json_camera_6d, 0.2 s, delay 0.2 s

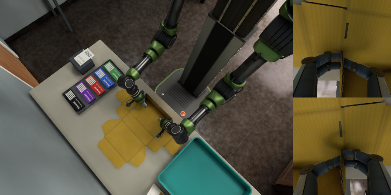R -39 30 1182, 10 29 95, -70 -66 28, 0, tips 0 -6 127, 12 8 131, -12 9 129. L 116 180 1132, 2 21 98, -70 -69 17, 0, tips 0 6 127, 12 -8 132, -12 -8 129. Base. Camera 1943, 2 -33 -94
{"right": {"position": [-0.039, 0.030, 1.182], "rotation": [-0.705, 0.696, -0.135, -0.701, -0.657, 0.277], "gripper": 0.000, "thumb": [0.000, -0.006, 0.127], "index": [0.012, 0.008, 0.131], "middle": [-0.012, 0.009, 0.129]}, "left": {"position": [0.116, 0.180, 1.132], "rotation": [-0.713, 0.688, -0.132, -0.700, -0.694, 0.166], "gripper": 0.000, "thumb": [0.000, 0.006, 0.127], "index": [0.012, -0.008, 0.132], "middle": [-0.012, -0.008, 0.129]}, "base": [0.000, 0.000, 0.000]}

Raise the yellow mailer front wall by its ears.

{"right": {"position": [-0.037, 0.034, 1.186], "rotation": [-0.710, 0.689, -0.142, -0.696, -0.658, 0.288], "gripper": 0.000, "thumb": [0.000, -0.003, 0.125], "index": [0.012, 0.003, 0.128], "middle": [-0.012, 0.004, 0.127]}, "left": {"position": [0.116, 0.183, 1.137], "rotation": [-0.715, 0.685, -0.139, -0.699, -0.697, 0.160], "gripper": 0.000, "thumb": [0.000, 0.002, 0.125], "index": [0.012, -0.003, 0.128], "middle": [-0.012, -0.003, 0.127]}, "base": [0.000, 0.000, 0.000]}
